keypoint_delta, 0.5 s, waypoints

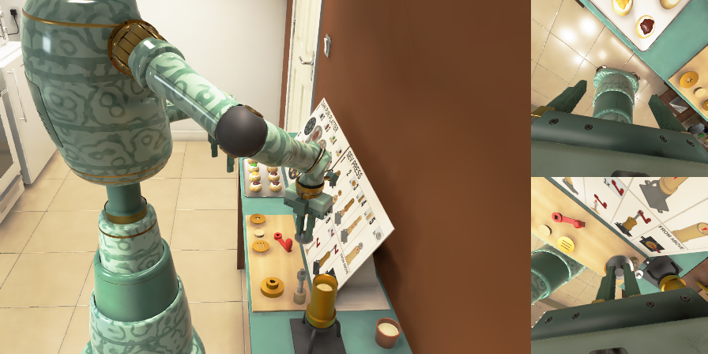R 131 701 926, 0 100 0, 82 0 -57, 15. L -116 739 1355, 0 100 0, 52 0 -86, 110. Base. Camera 881, 2 51 86, 100 -4 0

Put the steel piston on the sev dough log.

R526450347502500487498500511 L500500500 B500500500
